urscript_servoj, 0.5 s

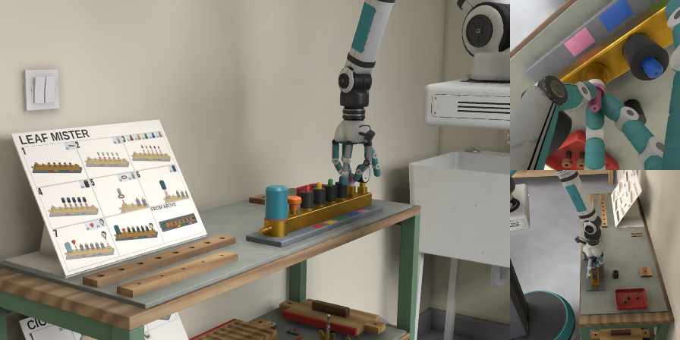R joints 31 41 117 0 22 -21, 446 -235 115, 0 0 -100, 98 -19 0, 7, tips 0 -12 146, 89 -29 145, 7 9 146, -7 9 147, -89 -29 145. Torso joints 859. Camera -163 1670 441, 42 -89 -16, -90 -43 1
servoj([0.5484, 0.7195, 2.0336, -0.0002, 0.3876, -0.3584])
rq_move(243)
set_thumb([0.000, -0.012, 0.146])
set_index([0.089, -0.029, 0.145])
set_middle([0.007, 0.009, 0.146])
set_ring([-0.007, 0.009, 0.147])
set_little([-0.089, -0.029, 0.145])
set_torso([0.859])

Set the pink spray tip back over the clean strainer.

servoj([0.5495, 0.7184, 2.0340, 0.0009, 0.3875, -0.3605])
rq_move(232)
set_thumb([0.000, -0.017, 0.146])
set_index([0.090, -0.029, 0.145])
set_middle([0.010, 0.013, 0.146])
set_ring([-0.009, 0.013, 0.147])
set_little([-0.090, -0.029, 0.145])
